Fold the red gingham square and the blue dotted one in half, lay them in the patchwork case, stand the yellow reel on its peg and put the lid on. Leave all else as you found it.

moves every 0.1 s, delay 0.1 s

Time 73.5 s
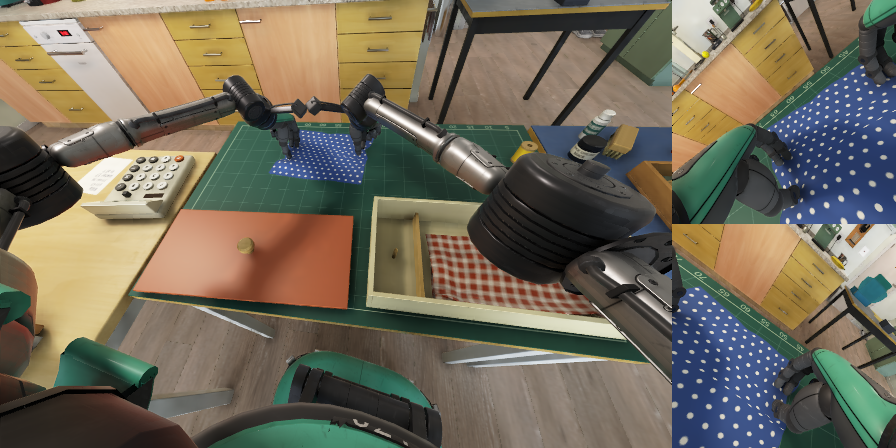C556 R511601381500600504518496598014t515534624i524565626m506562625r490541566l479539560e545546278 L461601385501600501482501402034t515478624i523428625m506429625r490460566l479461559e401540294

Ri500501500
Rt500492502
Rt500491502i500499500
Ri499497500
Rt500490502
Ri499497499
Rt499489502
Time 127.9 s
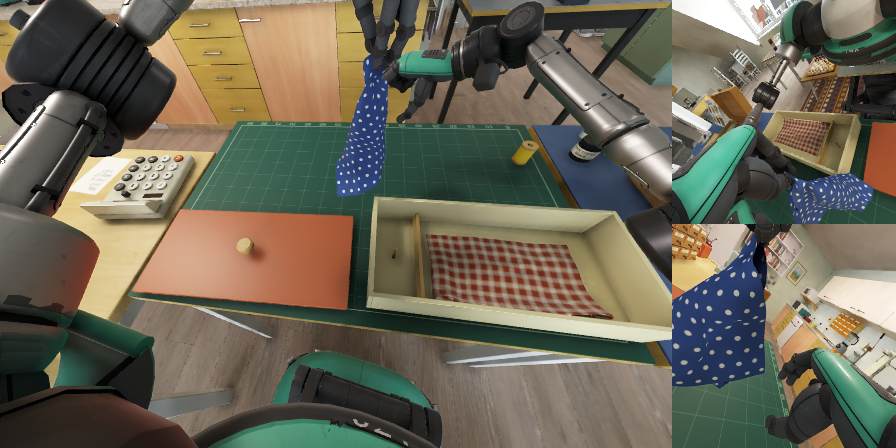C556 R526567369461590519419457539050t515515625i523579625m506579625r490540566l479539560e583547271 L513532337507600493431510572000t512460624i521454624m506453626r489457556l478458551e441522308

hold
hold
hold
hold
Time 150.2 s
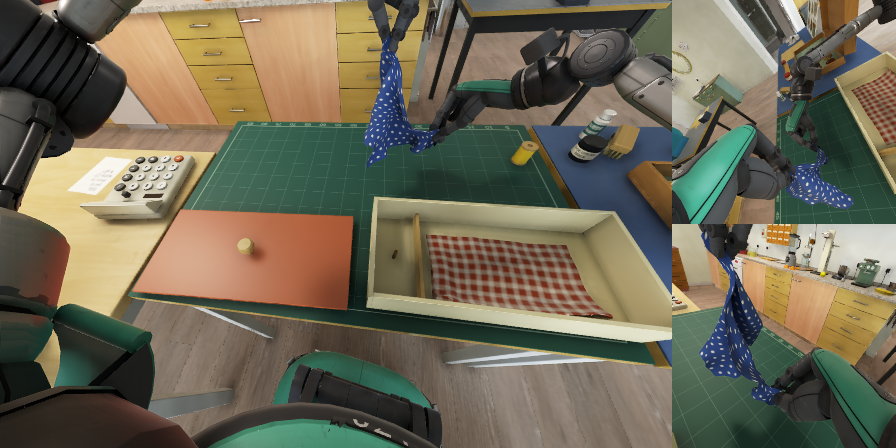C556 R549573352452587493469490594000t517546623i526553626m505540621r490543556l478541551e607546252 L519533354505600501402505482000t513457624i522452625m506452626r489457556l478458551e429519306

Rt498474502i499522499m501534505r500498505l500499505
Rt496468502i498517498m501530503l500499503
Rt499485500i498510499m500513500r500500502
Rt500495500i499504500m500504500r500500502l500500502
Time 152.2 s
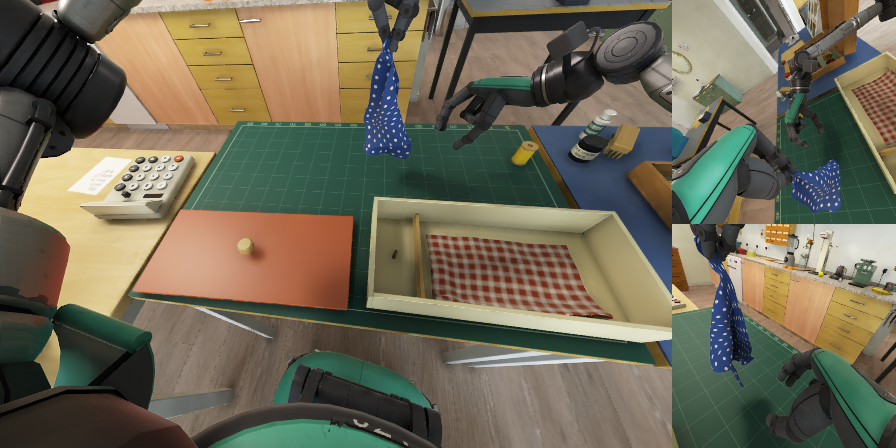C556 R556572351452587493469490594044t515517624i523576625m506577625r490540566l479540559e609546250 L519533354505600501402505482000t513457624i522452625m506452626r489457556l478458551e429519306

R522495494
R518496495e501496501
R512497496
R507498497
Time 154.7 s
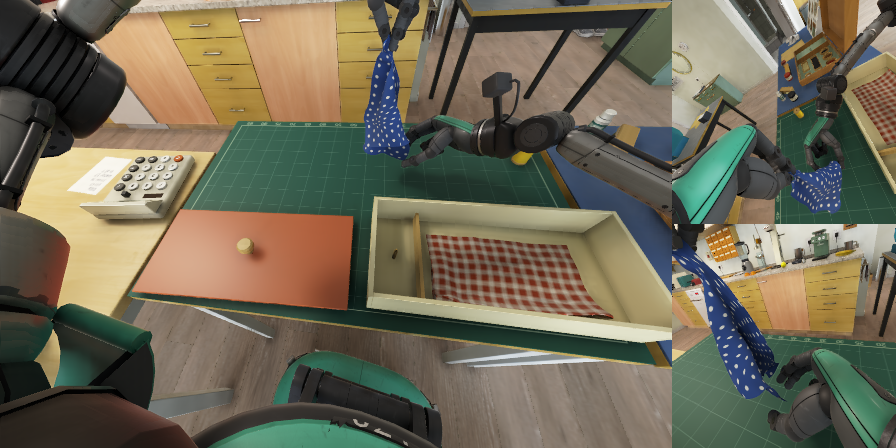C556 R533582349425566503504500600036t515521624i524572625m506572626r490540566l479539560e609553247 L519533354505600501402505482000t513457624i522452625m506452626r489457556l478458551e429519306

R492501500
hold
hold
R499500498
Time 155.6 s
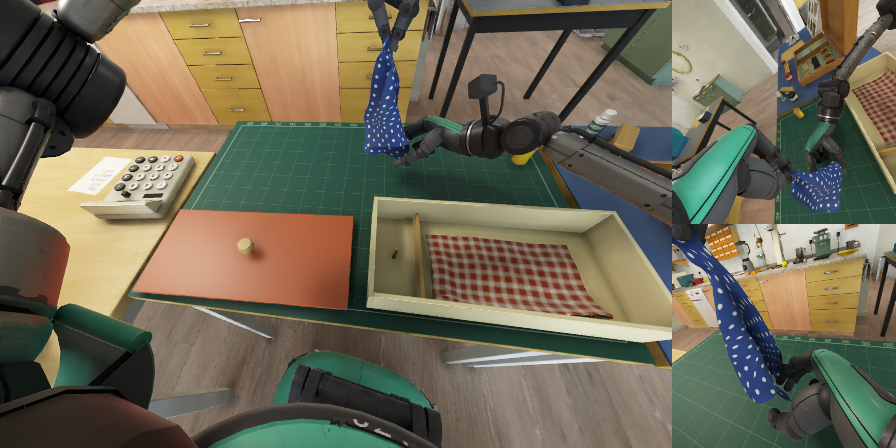C556 R530582349425566503504500600029t515524624i524569625m506567626r490540566l479539560e608553248 L519533354505600501402505482000t513457624i522452625m506452626r489457556l478458551e429519306

Rt500504500i500495500m500495500
Ri500495500m500496500
Rt500504500i500495500m500496500
Rt500504500i500495500m500495500
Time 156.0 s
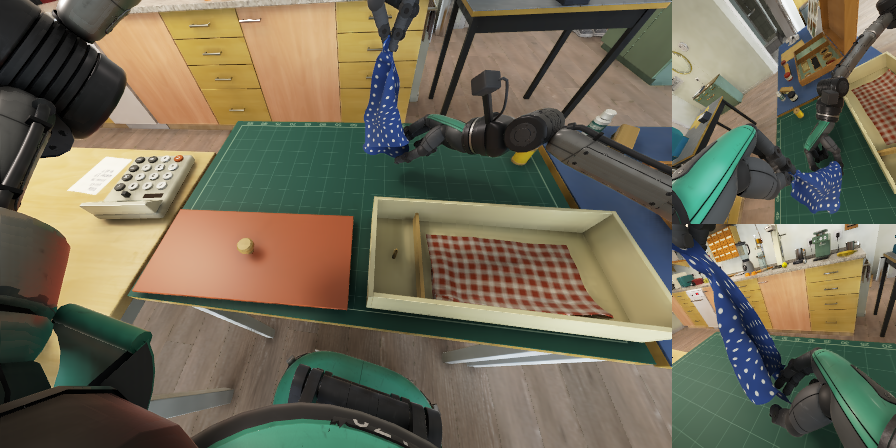C556 R530581349425566503504500600018t515529624i524562625m506561625r490540566l479539560e608553248 L519533354505600501402505482000t513457624i522452625m506452626r489457556l478458551e429519306

Rt500504500i500495500m500495500
Rt500504500i500495500m500495500
Rt500504500i500495500m500495500
Rt500504500i500495500m500495500
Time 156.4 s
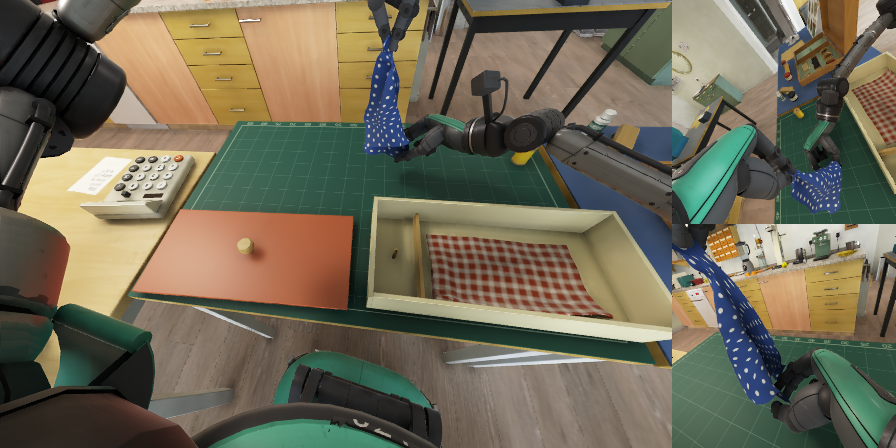C556 R530581349425566503504500600007t515534624i524556626m506555625r490540566l479539560e608553248 L519533354505600501402505482000t513457624i522452625m506452626r489457556l478458551e429519306

Rt500504500i500495500m500496500
Rt499504500i500496500m500497500
Rt499505500i500494499m500495500
Rt500506500
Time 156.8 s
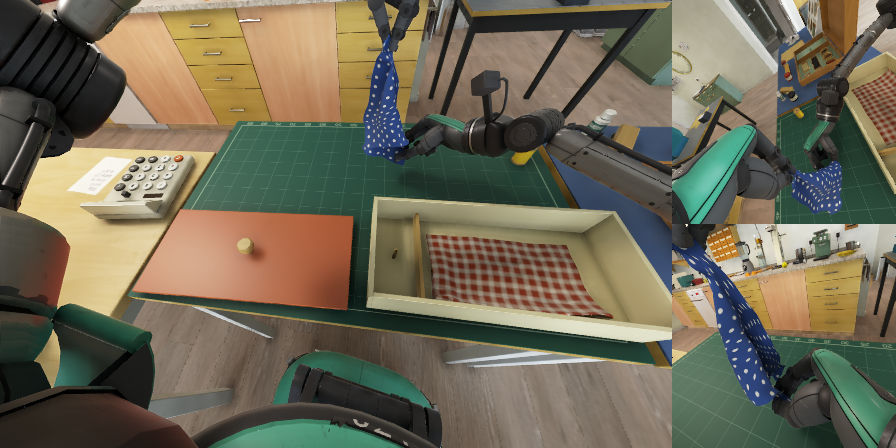C556 R530581349425566503504500600000t515537625i524551626m506551626r490540566l479539560e608553248 L519533354505600501402505482000t513457624i522452625m506452626r489457556l478458551e429519306

Rt500504499i499497499m500497499
Rt501514496i497493498m499492496r500500499l500500499
Rt501522491i496489495m498488493r500500497l501500497
Rt502528488i496487494m498486491
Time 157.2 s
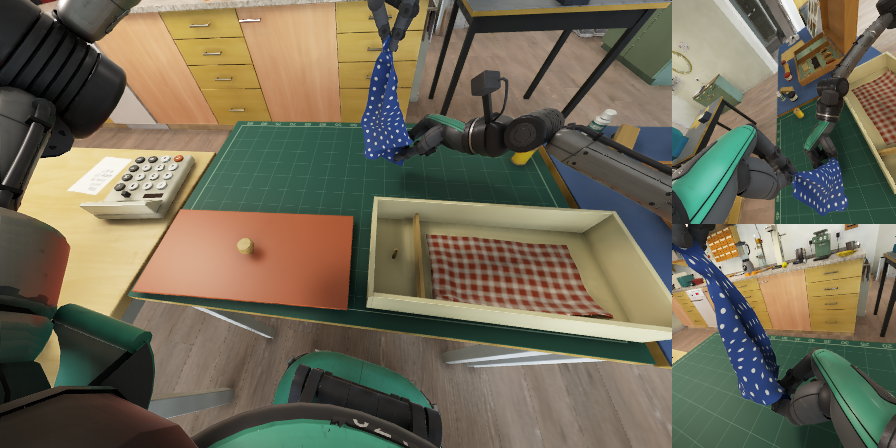C556 R530581349425566503504500600000t515536626i524549625m507551627r490540566l479539559e608553248 L519533354505600501402505482000t513457624i522452625m506452626r489457556l478458551e429519306

Ri496489495r500500497l501500497
Rm500489494r500500497
Rm500489494r500500497l500500498
Rr500500497l500500498
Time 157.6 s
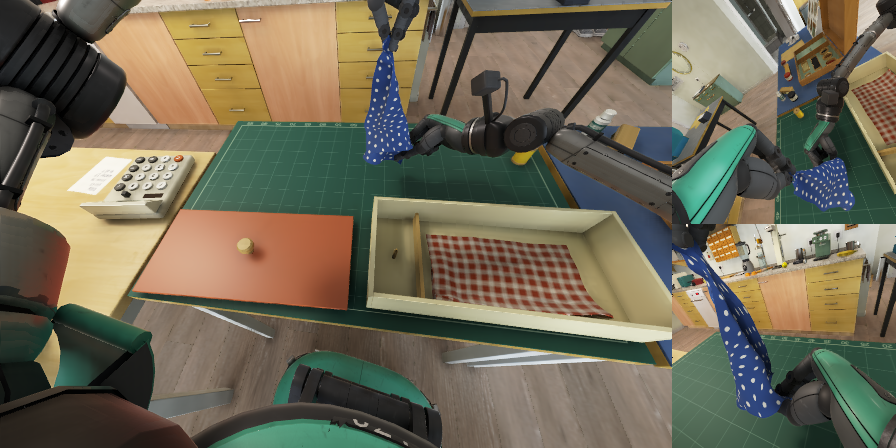C556 R530581349425566503504500600000t514539625i524545624m504547625r490540562l479539556e608553248 L519533354505600501402505482000t513457624i522452625m506452626r489457556l478458551e429519306

Rr500500497l500501498
Rl500501498
Rr500501498l500501498
Rl500501498
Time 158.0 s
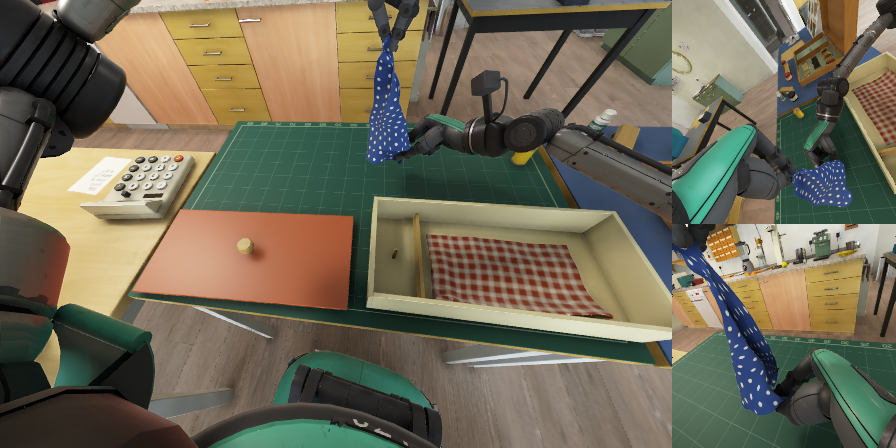C556 R530581349425566503504500600000t514538625i523545624m506547625r491540558l479540553e608553248 L519533354505600501402505482000t513457624i522452625m506452626r489457556l478458551e429519306

R501499498r499501499 L499500498500499500500
R504498497500500499500r499501499l500501499 L499501499
R508496497500500497500 L498502499500499500500
R513494496500500494500r500501499 L496504499500498500500
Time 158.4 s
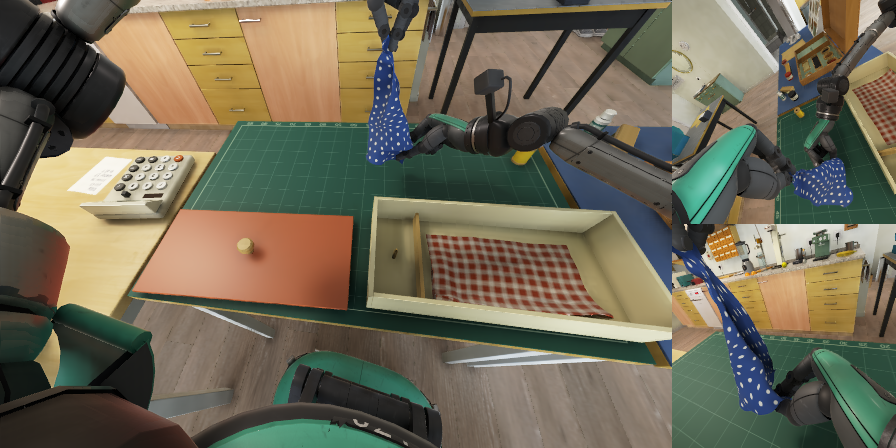C556 R532581349426567503504500600000t514538625i523545624m506547625r490541557l478542551e609552247 L519533354505600501402505481000t513457624i522452625m506452626r489457556l478458551e429519306

R519492495500500492500r500502499 L494505498500497500500
R524490494500499490500 L493507499500497500500
R527488494500499489500 L493508499500497500500
R528487494499500489500e505485498 L493508499500496500500
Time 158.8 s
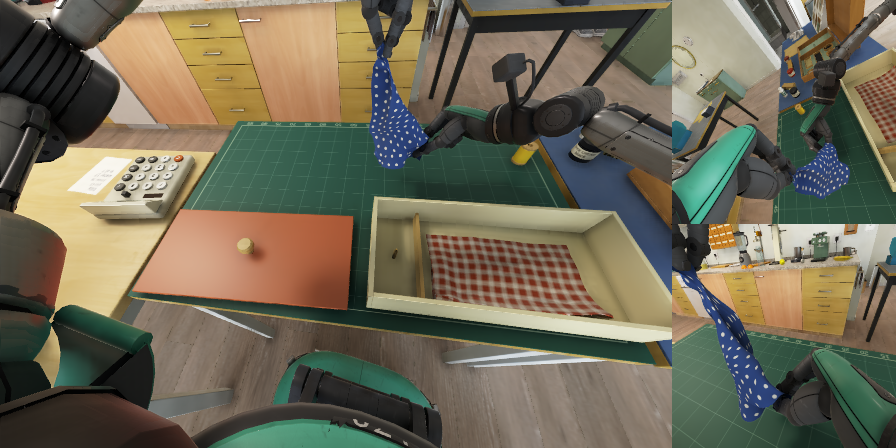C556 R541578348434575502503500600000t514539625i523546624m506547625r490543556l478542551e612549245 L517535354505600501403505477000t513457624i522452625m506452626r489457556l478458551e426520306

R527486494499500489500e505484499 L492507499500496500500
R524483495500500489500 L492507499500496500500e496502499
R521481495500500489500 L492508499500496500500
R517476496500499489500 L493506499500497499500
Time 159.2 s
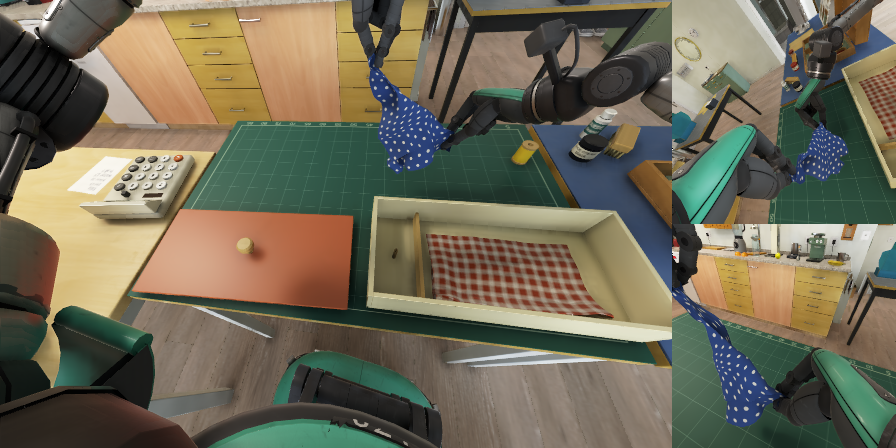C556 R552571346447585502504500600000t514539625i524546624m506547625r490543556l478542551e615542242 L514538354505600501404505471000t513457624i522452625m506452626r489457556l478458551e422521305

R514473496499500490500 L493508499500497500500
R512470497499500490500 L493508499500497500500
R511470498500500490500 L493508499500497500500
R511470498500500490500 L493508499500497500500
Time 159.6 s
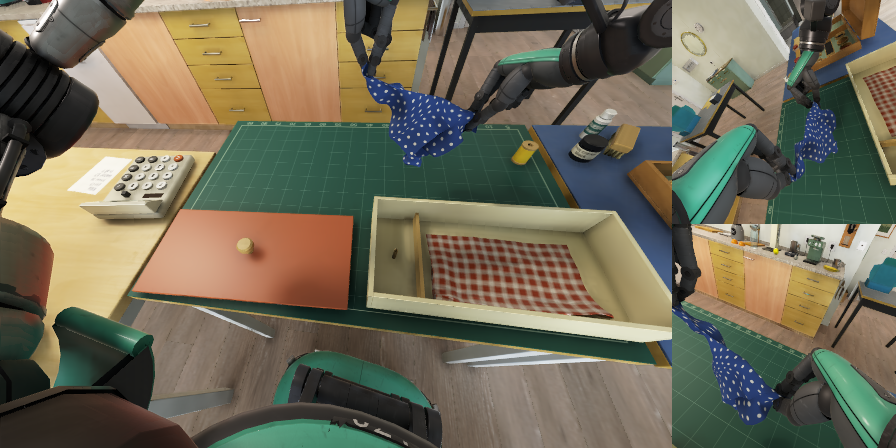C556 R559560345460592501503500600000t514539625i524546624m506547625r490543556l478542551e616535243 L511541354505600501406505467000t513457624i522452625m506452626r489457556l478458551e419523303

R510470497500500491500 L494507498500497500500
R508473497500500492500 L494506499500497500500
R507478498500500493500 L495505499501497500500
R505485498499500495500 L496504499
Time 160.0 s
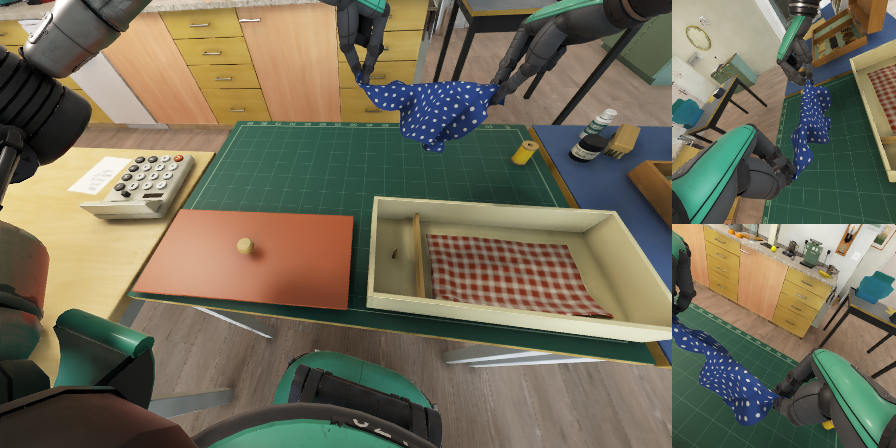C556 R563548344471596501503500600000t514539625i524546624m506547625r490543556l478542551e615529245 L509544354505600501407505463000t513457624i522452625m506452626r489457556l478458551e416524302

R503491498499500497500e495492507 L497502499500499500500
R501496499 L499501498
hold
hold
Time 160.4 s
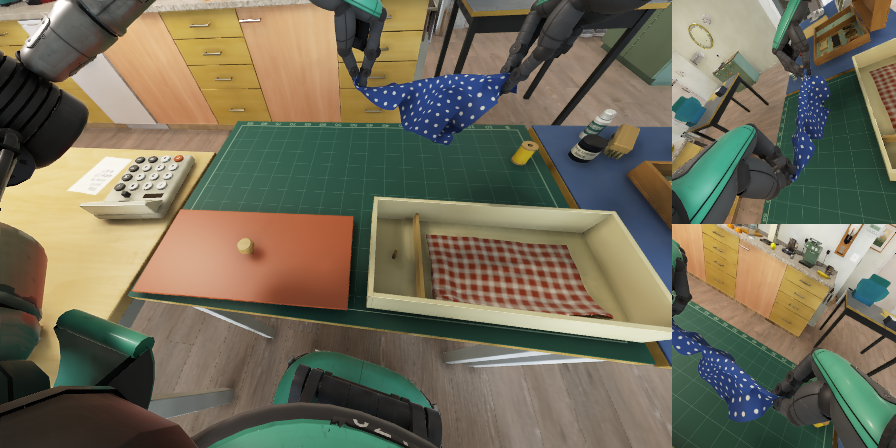C556 R565545344475597501503500600000t514539625i524546624m506547625r490543556l478542551e614526246 L508545354505600502408505462000t513457624i522452625m506452626r489457556l478458551e415524302

hold
hold
hold
R500500498
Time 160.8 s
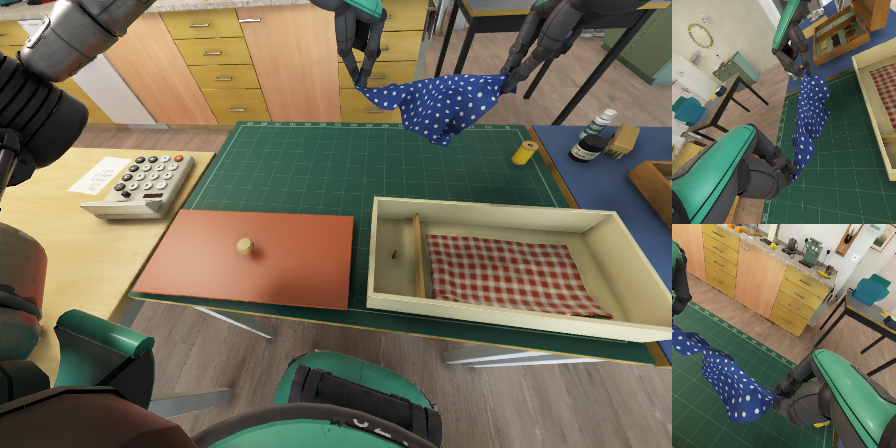C556 R565545344475597500503500600000t514539625i524546624m506547625r490543556l478542551e614526246 L508545354505600502408505462000t513457624i522452625m506452626r489457556l478458551e415524302

hold
hold
R503500498 L496500500
R506500497 L492500500
R509500497 L490501500
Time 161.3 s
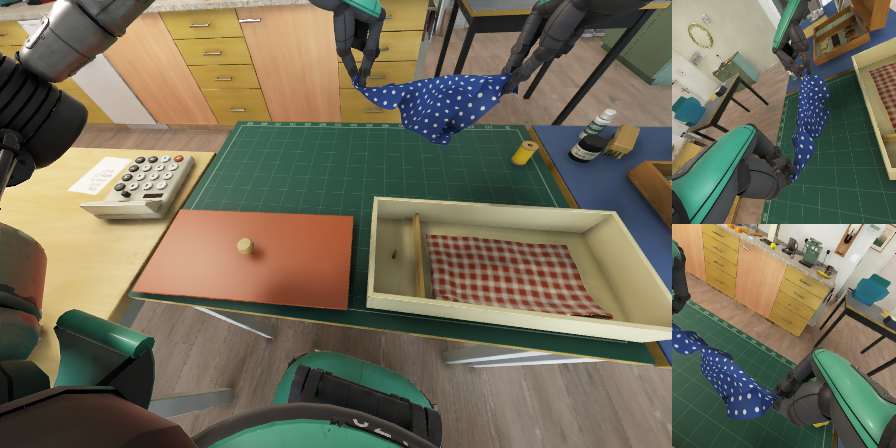C556 R566545344475597501503500600000t514539625i524546624m506547625r490543556l478542551e614526245 L507545355505600502408505462000t513457624i522452625m506452626r489457556l478458551e414524302

R509500497 L491501500
R509500497 L491500500
R508500497 L491500500
R508500497 L491500500
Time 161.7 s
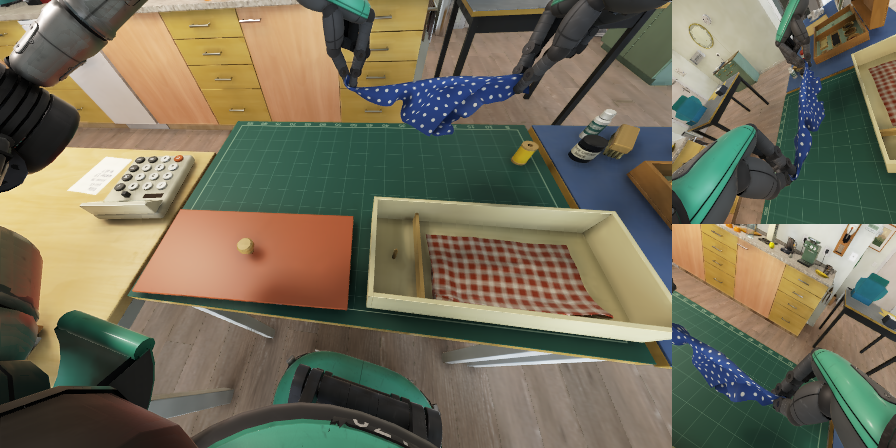C556 R569545343475597501504500600000t514539625i524546624m506548625r490543556l478542551e615526244 L503545355505600502408505462000t513457624i522452625m506452626r489457556l478458551e412525301

R508500497 L491500501
R505500497 L494500500
hold
L499500499
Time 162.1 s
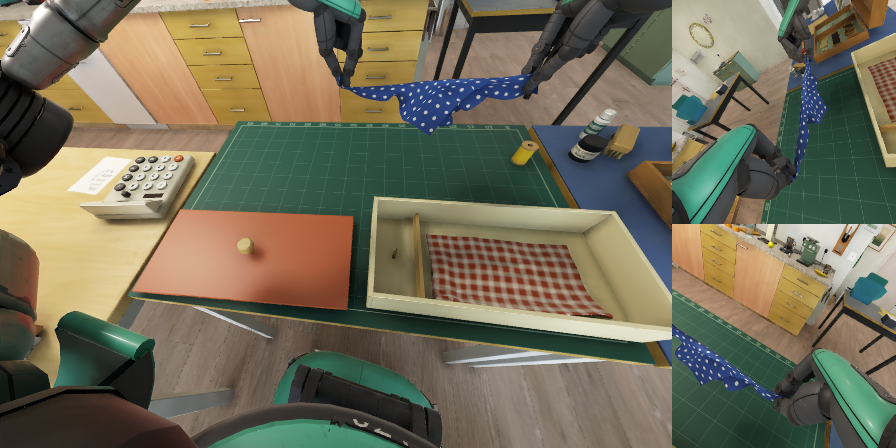C556 R572545343475597501503500600000t514539625i524546624m506548625r490543556l478542551e616527242 L501545356505600502408505462000t513457624i522452625m506452626r489457556l478458551e410526300

hold
hold
hold
hold
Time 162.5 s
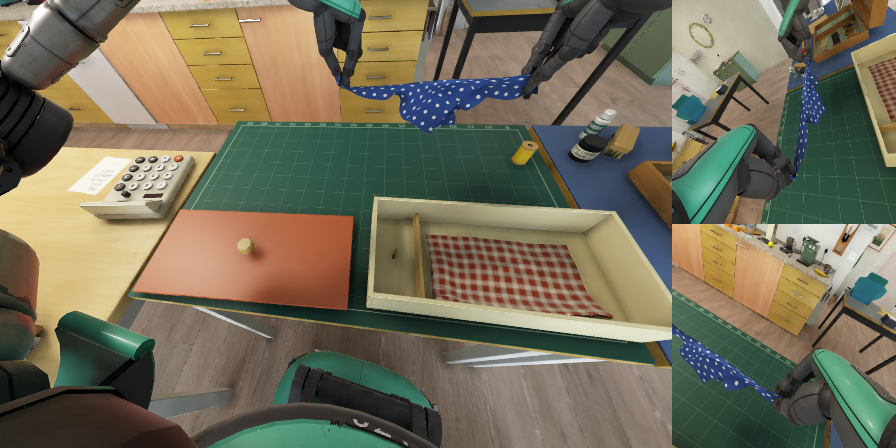C556 R572545343475597501504500600000t514539625i524546624m506548625r490543556l478542551e616527242 L501545356505600502408505462000t513457624i522452625m506452626r489457556l478458551e410526300

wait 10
R501500498
R504500498 L495500499
R507501497 L492500500
R508501497 L490501500
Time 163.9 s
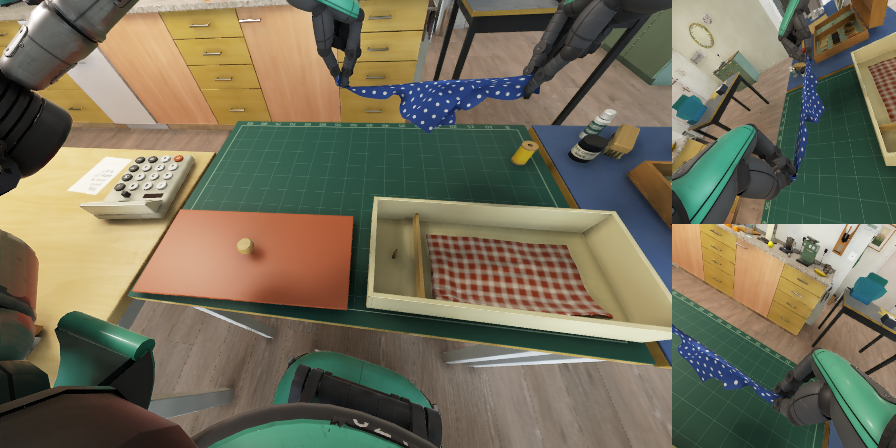C556 R573545342475597501504500600000t514539625i524547624m506548625r490543556l478542551e616527242 L500545356505600502408505462000t513457624i522452625m506452626r489457556l478458551e410526300

R508500497 L490501500
R509499497 L489500501
R510500497 L489500501
R511500497 L488501501
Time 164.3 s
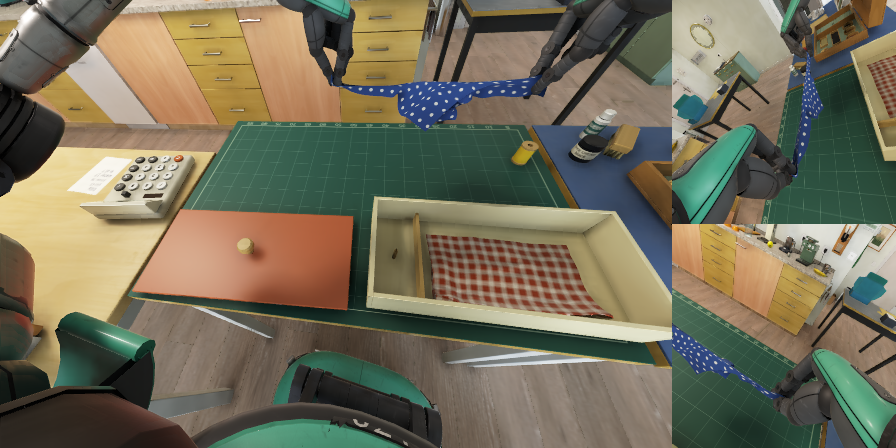C556 R575545342475597500503500600000t515539625i524547625m506548625r490543556l478542551e617527241 L497545356505600502408506462000t513457624i522451625m506452626r489457556l478458551e408526298

R512500497t503525490 L488501501
hold
hold
hold
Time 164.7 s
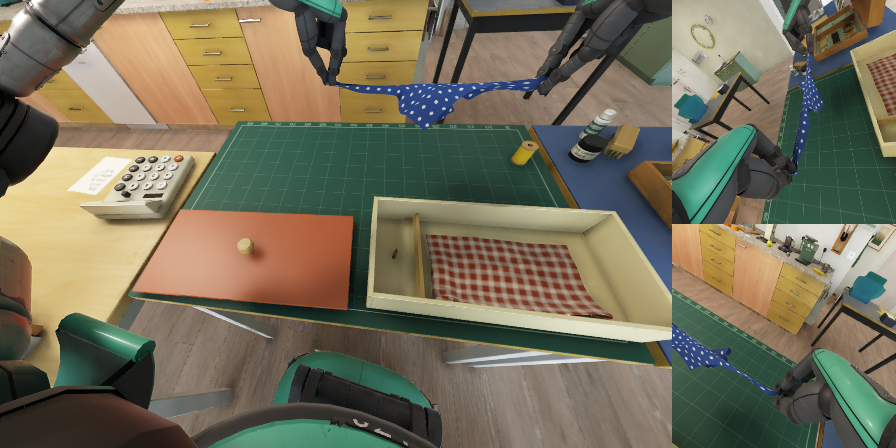C556 R578545341475597500503500600000t516541625i525549625m506547625r490543556l478542551e618527240 L494545357506600502408506462000t513456624i522450625m506451627r489457556l478458551e407526298

hold
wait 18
R498499499 L501501499e507497504
R493499500 L507501498
R490499501 L510501497
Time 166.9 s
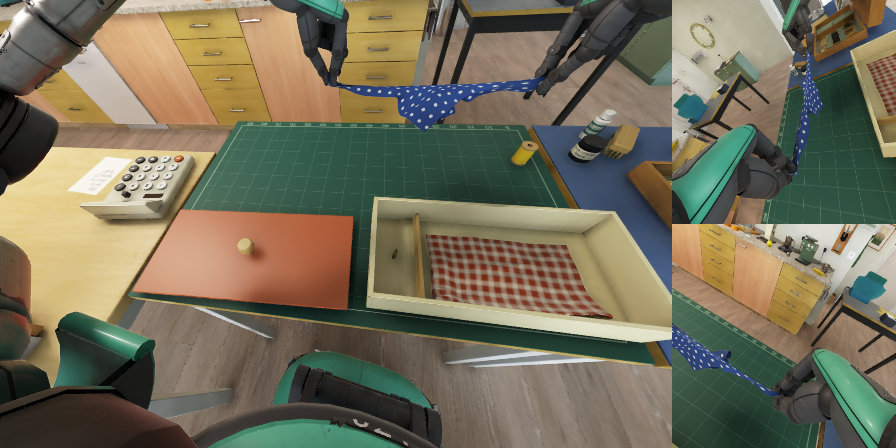C556 R577545342475597500503500600000t516541625i525549625m506547625r490543556l478542551e618527240 L495545357505600502408506462000t513456624i522450625m506451627r489457556l478458551e407526298

R488500501 L512501497
R486500501 L513501496
R486500501 L512500496
R491500500 L508500496
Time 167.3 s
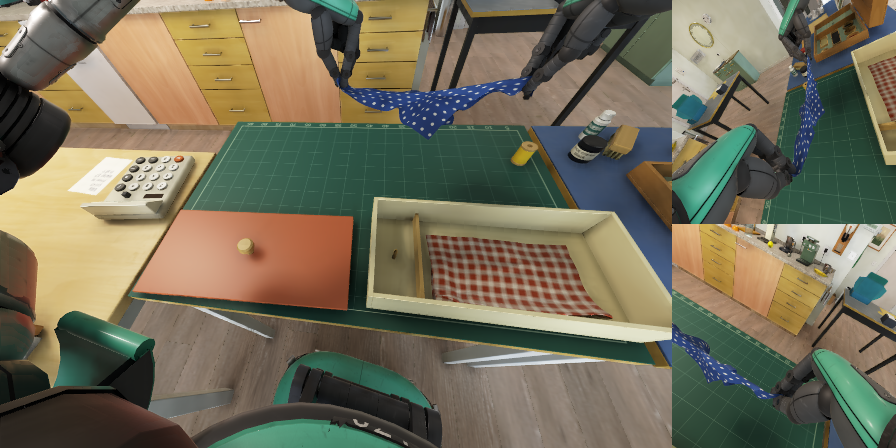C556 R572545343475597500504500600000t516541625i525548625m506547625r490543556l478542551e616527242 L500545356505600502408505462000t513457624i522451625m506451626r489457556l478458551e410525299

R496500499
hold
hold
hold
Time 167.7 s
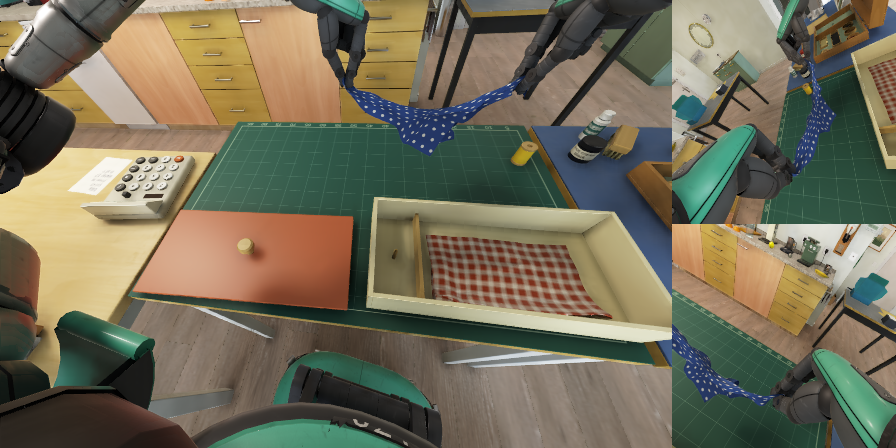C556 R570545343475597501503500600000t516541625i525548625m506547625r490543556l478542551e616527243 L502545355505600502408505462000t513457624i522451625m506451626r489457556l478458551e411525300

hold
hold
hold
hold
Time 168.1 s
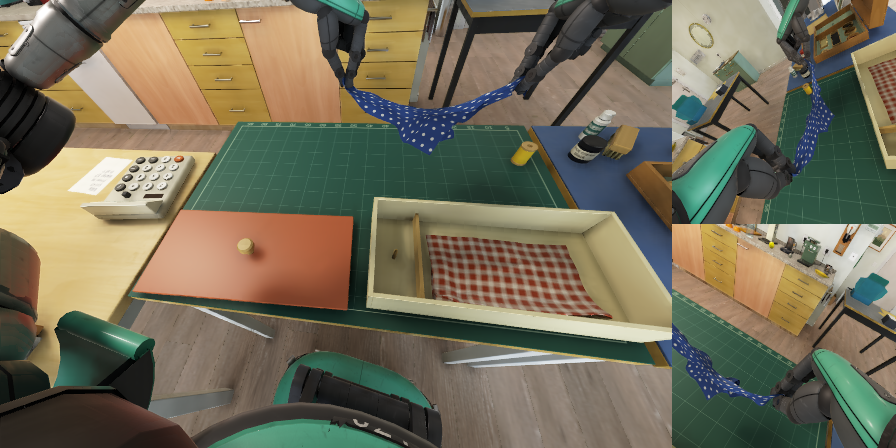C556 R570545343475597501503500600000t516541625i525548625m506547625r490543556l478542551e616527243 L502545355505600502408505462000t513457624i522451625m506451626r489457556l478458551e411525300

hold
R498498499501500500500 L501504499499499499500
R495495500 L502509499498497499500
R490491501501500500500 L504517499497495498500
R486487501502500500500 L506524498496493496500
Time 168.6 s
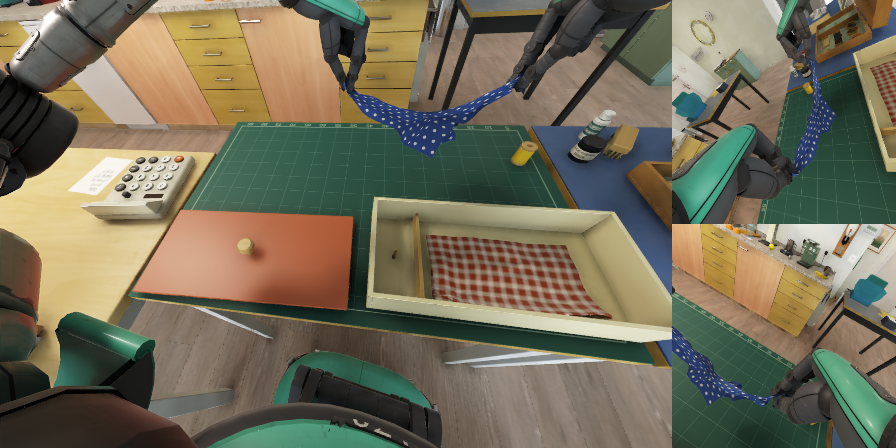C556 R569544343475597501503500600000t516541625i525548625m506547625r490543556l478542551e615527244 L503548356506600500409505459000t513457624i522451625m506451626r489457556l478458551e411526300

R483483502502499501500e492492512 L507531498494491495500
R481481503502499501500 L508535498493490495500e503513502
R480480503503500501500 L510537499493489494500e504513502
R480480503 L510537499493489494500e505514502
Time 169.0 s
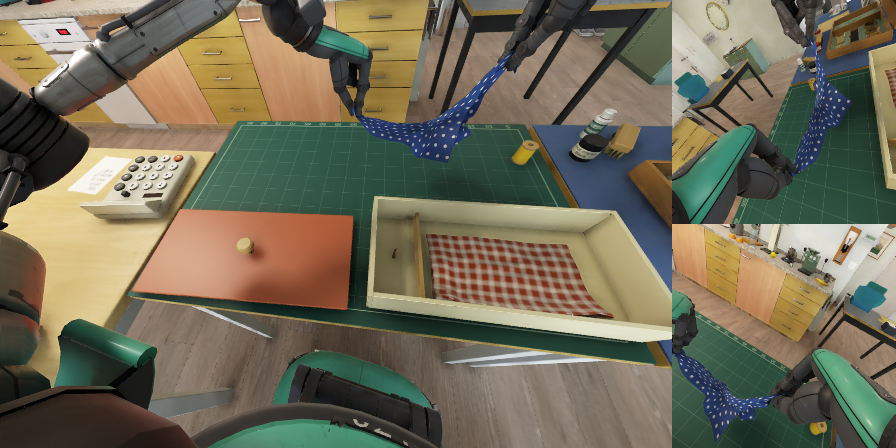C556 R562537345474596504502497600000t516541625i525548625m506547625r490543556l478542551e613523247 L506561355513599492415507447000t513457624i522451625m506452626r489457556l478458551e410531299

R479481503503500501500 L509538498493489494500e505516502
R480480503503500501500 L509537498493489495500
R480481503503500501500 L509537498493489495500
R480481503502500501500 L509536498493490494500
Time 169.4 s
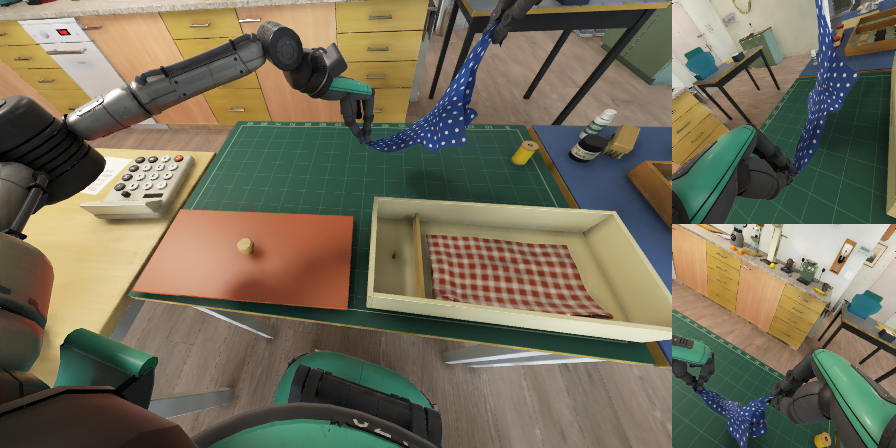C556 R554528347473596508503493600000t516540625i525548625m506547625r490543556l478542551e610519251 L511576355523596484426507434000t513457624i522451625m506452626r489457556l478458551e410536299

R482483503502500501500 L508533498494491495500
R485485502502500501500 L507528498495492496500
R489488501502500501500 L505521498497494497500
R494491500 L502516498498496498500
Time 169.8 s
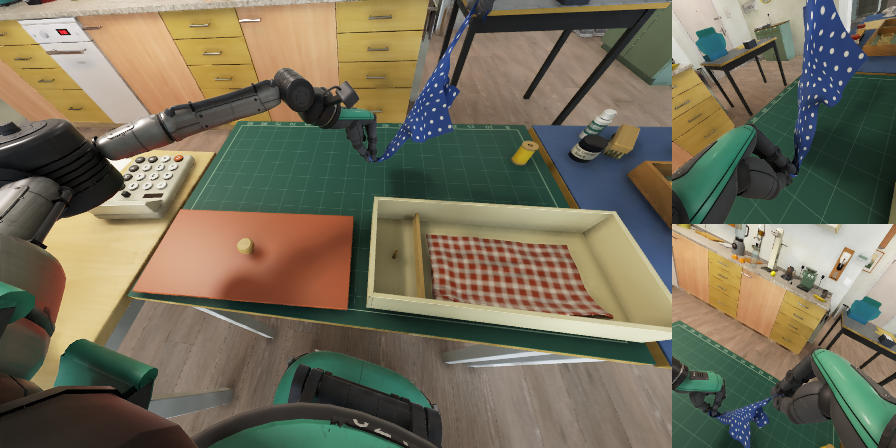C556 R546522349472595510503491600000t515540625i525549625m506547625r490543556l478542551e605516255 L515588355532593480435506424000t513457624i522452625m506452626r489457556l478458551e411542299

R497494499 L500510498499498500500
hold
L498504498
hold
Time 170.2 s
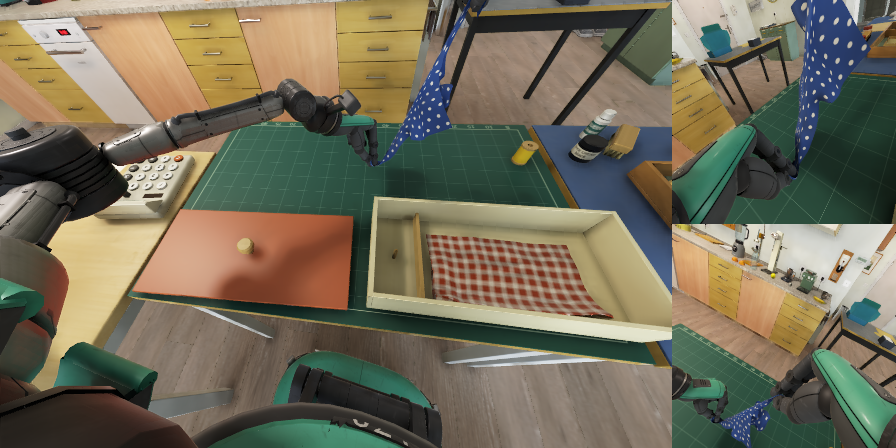C556 R545521349472595511503490599000t515540625i525549625m506546624r490543556l478542551e604516256 L516591355534592479437506423000t512457624i522453625m506451627r489457556l478458551e411544299

hold
hold
hold
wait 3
L500500498500500500500
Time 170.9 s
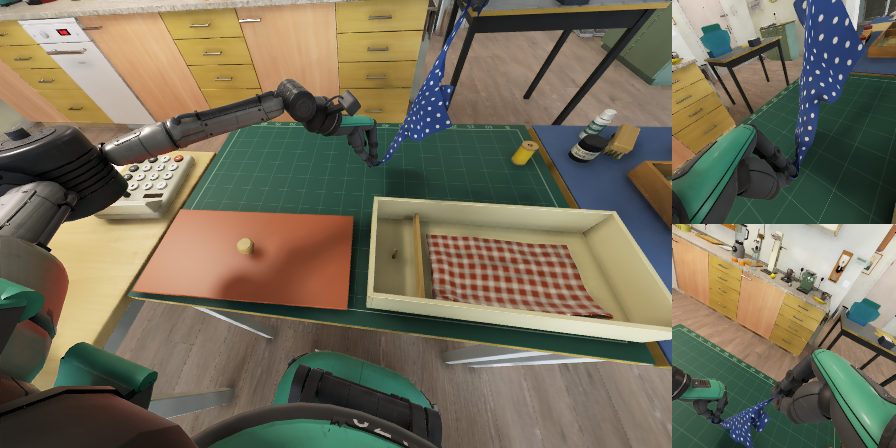C556 R545521349471595511503490599000t515540625i525549625m506546624r490543556l478542551e604516256 L516591355534592479437506423000t512457624i522453625m506451627r489457556l478458551e411544299

hold
hold
hold
Lm499514491
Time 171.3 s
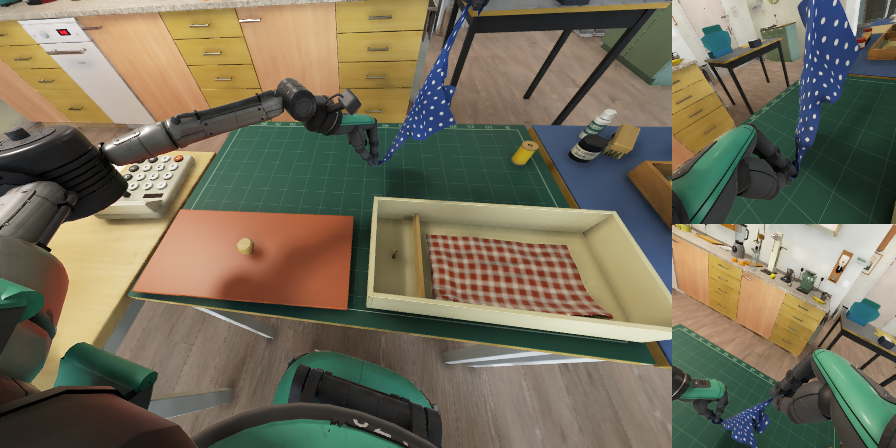C556 R545521349471595511503490599000t515540625i525549625m506546624r490543556l478542551e604515256 L516590355535591479437507422000t512457624i522453625m506451627r489457556l478458551e411544299

L497504499t505483492i499507497m499509494r500501501l501501501
L497506499500500502500t504502499i502491502m501490500r501502503l501502503
L497506498t503521501i502476502m501481499r501503506l501503506
Lt503526501i502471501m501478500r500501505l500501505
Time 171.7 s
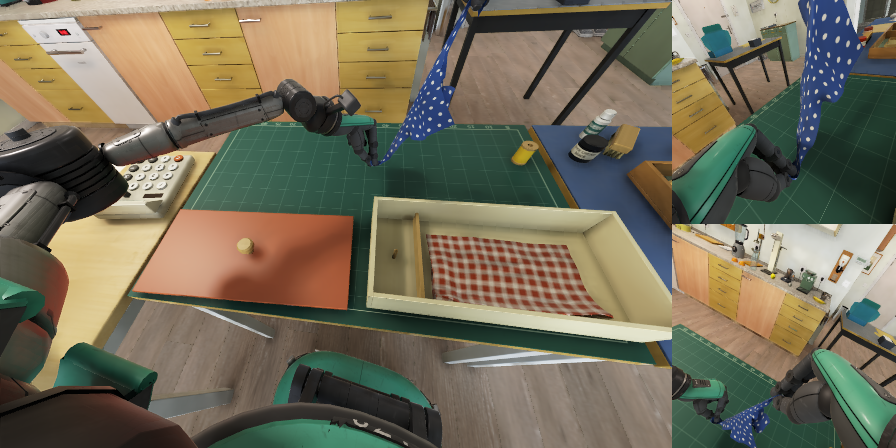C556 R545521349471595511503490599000t515540625i525549625m506546624r490543556l478542551e604515256 L516591355535592479437506422000t512459623i523450626m505447626r490458558l478460553e411544299

Lt502522501i500479499m501481500r500501504l500500503
L499499499t500509500i500490499l500500502
Lr500500502
Lr500500502l500500502
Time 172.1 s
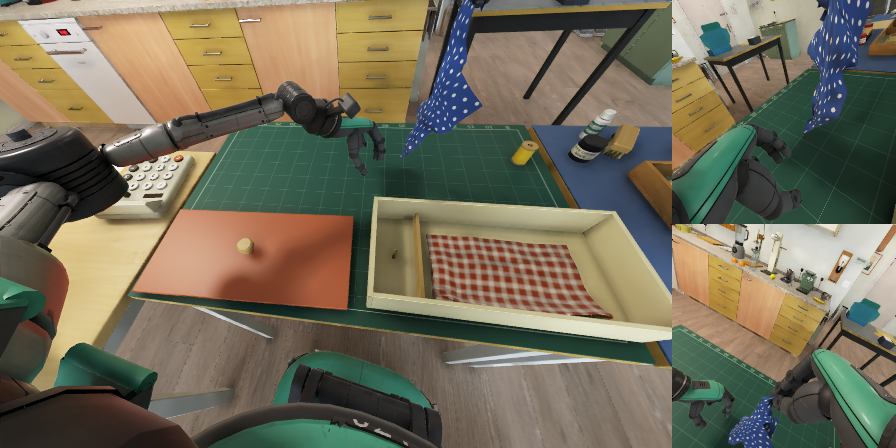C556 R545520349471595511503490599000t515540625i525548625m506546624r490543556l478542551e604515256 L515592355534592479437506422044t515483625i524424626m506424626r490460563l478461558e411544299

Lr500500502l501500502
Lr500500502
hold
hold
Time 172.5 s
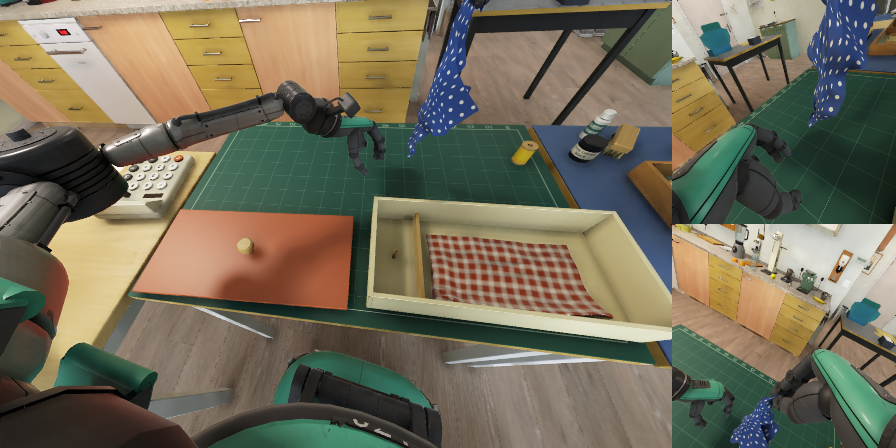C556 R545520349471595511503490599000t515540625i525548625m506546624r490543556l478542551e604515256 L515592355534592479437506422044t515483625i524424626m506423626r490460566l479461560e411544299

L499501498
L498501498
L498501498
L498501498
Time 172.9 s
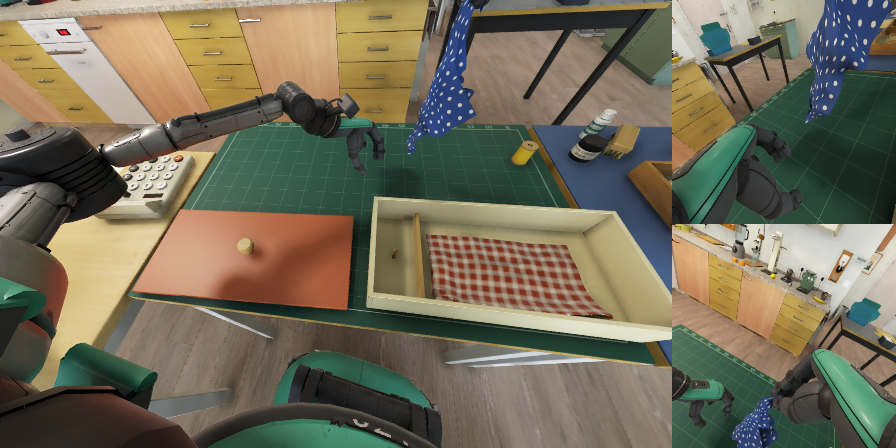C556 R545520349471595511503490599000t515540625i525548625m506546624r490543556l478542551e604515256 L515592355534592479437506422044t515483625i524424626m506423626r490460566l479461560e411544299

L497499499
L495496499499498499500
L491490500498496497500
L488484501497495496500
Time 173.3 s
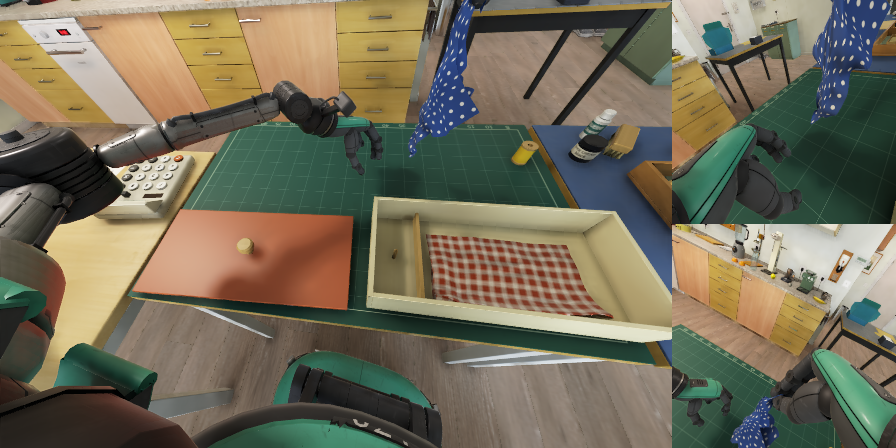C556 R545520349471595511503490599000t515540625i525548625m506546624r490543556l478542551e604515256 L513591354535591479439505421044t515483625i524424626m506423626r490460566l479461560e410544298

L484479502496493495500
L482475502495492494500
L482476502495492493500
L484478501496494494500
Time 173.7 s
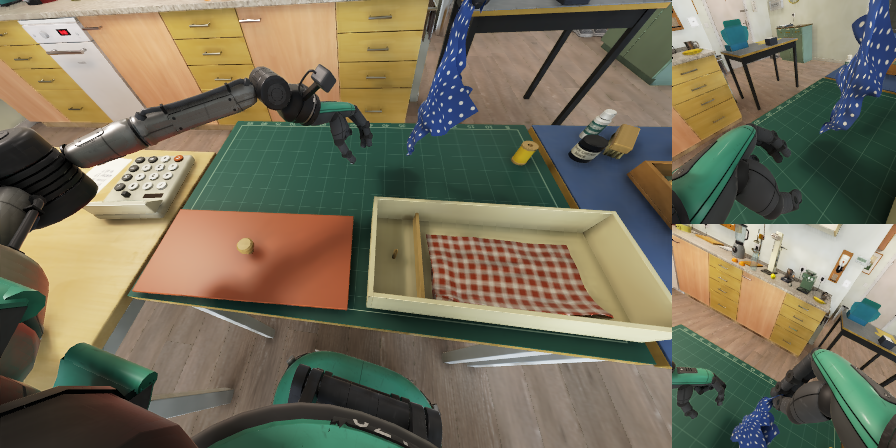C556 R545520349471595511503490599000t515540625i525548625m506546624r490543556l478542551e604515256 L507581356544587478447505415044t515483625i524424626m506423626r490460566l479461560e404542295

L488484501497495496500
L492489500497496497500
L496495499
L498498499
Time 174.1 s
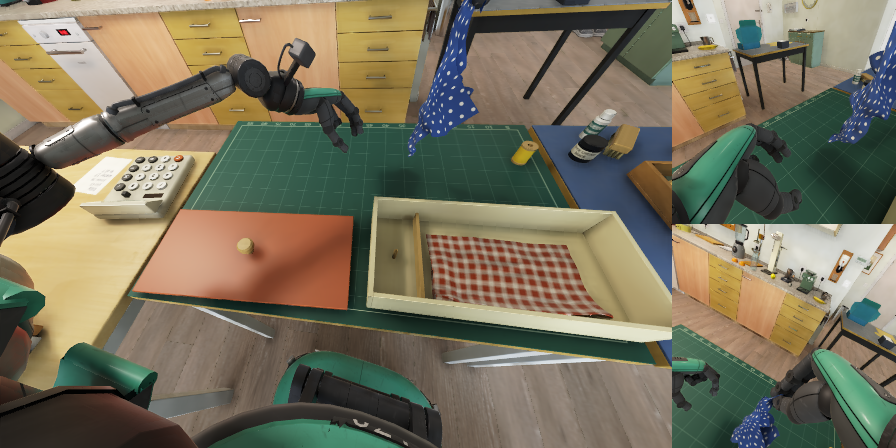C556 R545520349471595511503490599000t515540625i525548625m506546624r490543556l478542551e604515256 L503575357551583477454504411044t515483625i524424626m506423626r490460566l479461560e399540292

hold
hold
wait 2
R499500498500502500500 L500499497500499499500t500498500i500503500m500502500
R499500498500504500500 L501498495500497499500t500499500i500502500m500501500
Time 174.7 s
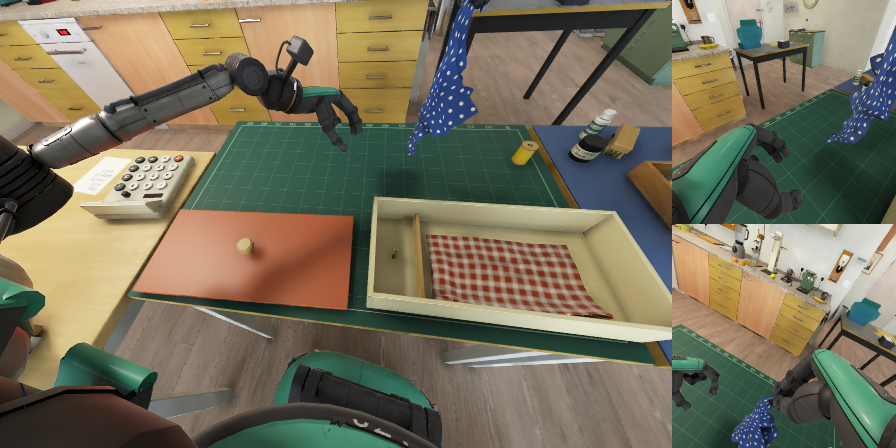C556 R545520349471595511503490599000t515540625i525548625m506546624r490543556l478542551e604515256 L503575357551583477454504411044t515483625i524424626m506423626r490460566l479461560e399540291

R498501498500507500500 L501497492499494498500t500492499i499505499m500504499r500500499l500500499
R498501499500511500500 L502495490499492497500t500498500i500503500m500503500r499500500l499500500
R497502499500514500500 L503493488499490496500t500496499i500503499m500503499l500500499
R496502498501515500500 L504492486499488495500t501488497i500507498m500507498r500500498l500500498e496496497
